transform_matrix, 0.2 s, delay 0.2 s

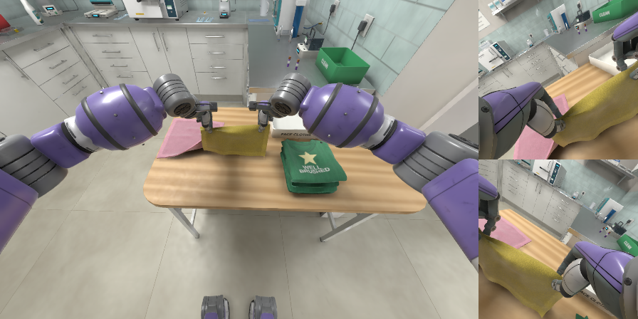R 608 -78 928, 3 10 -99, 100 4 3, 0, tips 16 39 123, 16 57 124, 7 45 63, -10 44 55. L 603 104 929, 3 -10 -99, -100 4 -4, 0, tips 16 -39 123, 16 -57 124, 7 -45 63, -10 -43 56. Base. Head 0 52. Camera 161 0 1309, 62 0 -78, 0 -100 0
right matrix: -0.041 0.999 0.031 0.608 0.994 0.038 0.104 -0.078 0.103 0.035 -0.994 0.928; gripper: 0.000; thumb: 0.016 0.039 0.123; index: 0.016 0.057 0.124; middle: 0.007 0.045 0.063; ring: -0.010 0.044 0.055
left matrix: -0.044 -0.998 0.033 0.603 -0.994 0.040 -0.103 0.104 0.102 -0.038 -0.994 0.929; gripper: 0.000; thumb: 0.016 -0.039 0.123; index: 0.016 -0.057 0.124; middle: 0.007 -0.045 0.063; ring: -0.010 -0.043 0.056
base: 0.000 0.000 0.000
head: -0.002 0.902

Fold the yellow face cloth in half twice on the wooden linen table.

right matrix: -0.045 0.997 0.064 0.624 0.994 0.038 0.105 -0.077 0.102 0.068 -0.992 0.937; thumb: 0.018 0.054 0.117; index: 0.018 0.042 0.118; ring: -0.010 0.043 0.056
left matrix: -0.047 -0.997 0.069 0.619 -0.994 0.039 -0.104 0.105 0.101 -0.073 -0.992 0.938; thumb: 0.017 -0.054 0.117; index: 0.019 -0.042 0.118
